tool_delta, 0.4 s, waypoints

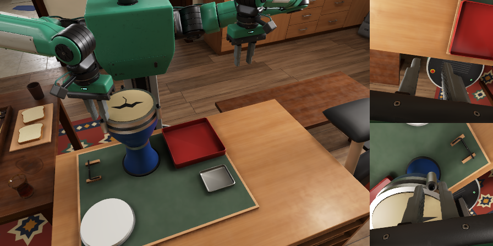R -252 449 529, 1 100 0, -99 1 15, 22. L 175 419 750, 1 100 1, -96 1 -30, 32. Base. Camera 753, -3 68 74, 100 4 0

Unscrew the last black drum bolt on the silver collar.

R500500504500500599500 L500500500 B500500500
